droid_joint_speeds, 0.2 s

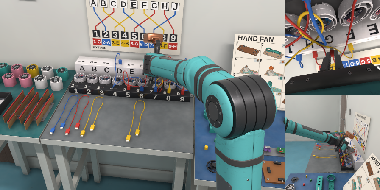R joints 12 12 103 -76 23 88, 888 -257 911, 70 -53 -48, 60 80 0, 13. Base. Camera -111 387 1607, 70 -39 -59, -49 -87 0

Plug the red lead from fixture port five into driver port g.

[0.00, 0.02, 0.04, -0.14, -0.01, 0.15, 1.00, 0.000, 0.000, 0.00]
